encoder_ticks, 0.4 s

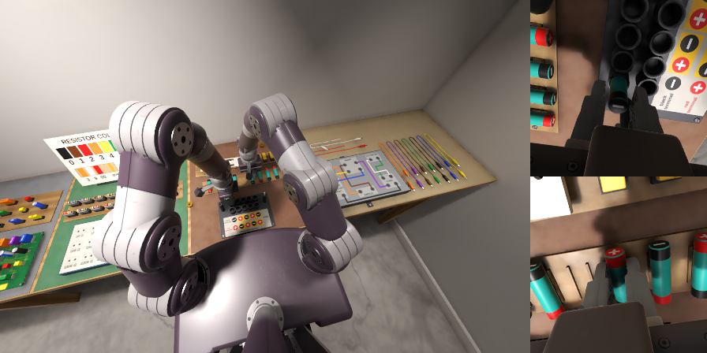R joints -19 49 6 98 0 28 19, 460 -48 21, 0 0 -100, 2 -100 0, 17. L joints -25 23 20 121 -2 16 -63, 338 62 65, 0 1 -100, -100 -1 0, 27. Torso joints 728. Base. Camera 10 -15 738, 51 -11 -85, -22 -98 0
1826,2600,2116,3164,2045,2361,2260,17,1763,2311,2271,3426,2031,2232,1331,27,728,0,0,2048

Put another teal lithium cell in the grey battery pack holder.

1826,2596,2114,3166,2046,2366,2260,13,1764,2304,2266,3428,2032,2243,1329,25,728,0,0,2048
